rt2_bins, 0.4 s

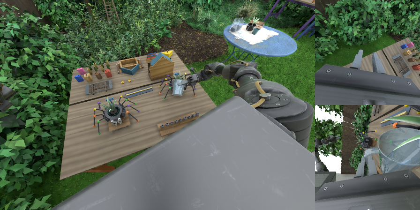R 504 -462 215, 27 93 -23, 38 -33 -86, 7. L 618 384 449, 53 49 -69, 68 -73 0, 28. Base. Camera 111 -36 798, 46 -28 -84, -51 -86 0

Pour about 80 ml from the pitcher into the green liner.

0 129 127 129 132 130 128 243 128 128 128 128 128 128 190 128 128 128
